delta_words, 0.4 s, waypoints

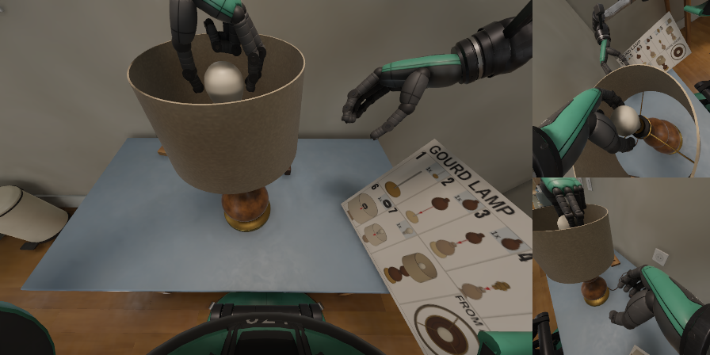R 178 202 276, -47 81 -34, -57 1 82, 47, tips 15 16 124, 21 78 125, 4 78 125, -13 78 122, -27 80 110. L -64 129 277, 0 100 -1, -99 -1 -16, 63, tips 15 -7 124, 24 -86 125, 7 -86 125, -10 -41 63, -21 -39 59. Base. Head 0 45. Camera 549, 0 80 60, 100 0 0

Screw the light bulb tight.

R right 0 tipaway 0 open 1t500500500r500500500l500500499 L right 2 up 1 near 2 ccw 48t500500500i500500500r500500502l500500500 B500500500
